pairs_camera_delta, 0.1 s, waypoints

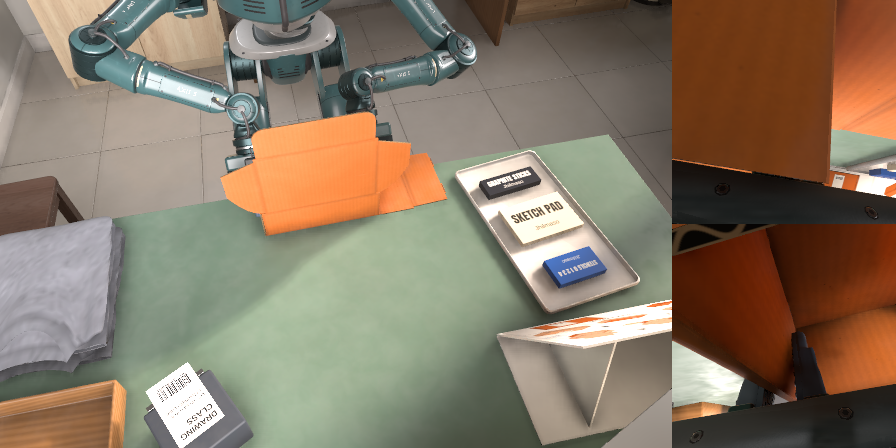R -150 -31 1101, 16 96 25, 98 -18 6, 15. L 77 -90 1144, 16 97 17, 98 -18 7, 3. Base. Camera 1617, -5 -62 -78

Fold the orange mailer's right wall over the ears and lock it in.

R: position x=+3 y=+5 z=+6 rotation rx=+4.3 ry=-2.7 rz=+0.0 grip=+9 | L: position x=+0 y=+0 z=+1 rotation rx=+0.2 ry=+0.4 rz=+0.7 grip=-2 | base forward=+0 left=+0 turn_left=+0.0
